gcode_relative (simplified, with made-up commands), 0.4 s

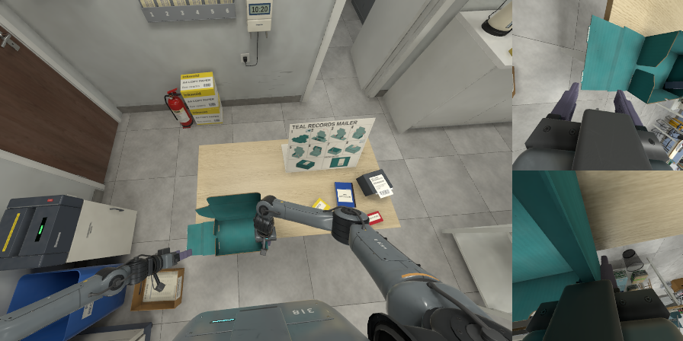R 182 -53 823, -39 -5 -92, 1 -100 5, 15. L 173 340 864, 16 -45 -88, 2 -89 46, 68. Base. Camera 216 -5 1745, 36 -3 -93, -9 -100 0

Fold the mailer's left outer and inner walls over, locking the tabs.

T1 G91 G1 X0.0 Y0.0 Z0.0 A0.0 B0.0 C0.0 S5.9
T2 G91 G1 X-0.4 Y64.1 Z-57.9 A-6.9 B-5.6 C4.0 S67.5
